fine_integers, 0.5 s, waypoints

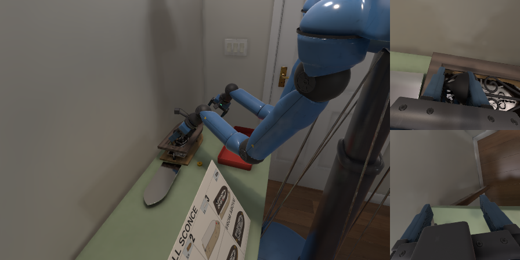R 550 -448 91, 52 -27 -81, -84 -2 -54, 94. L 641 -61 124, 71 6 -70, 3 -100 -6, 40. Base. Camera 145 800 766, 34 -78 -53, -92 -38 -4
54981,-44842,9128,-19211,20427,-8592,9371,64060,-6149,12414,-28406,-8,-11844,3953,0,0,0

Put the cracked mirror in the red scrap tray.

55143,-45385,10198,-18964,20534,-8463,9371,58659,10323,21050,-27540,-3572,-11309,2964,-3,-1,-1
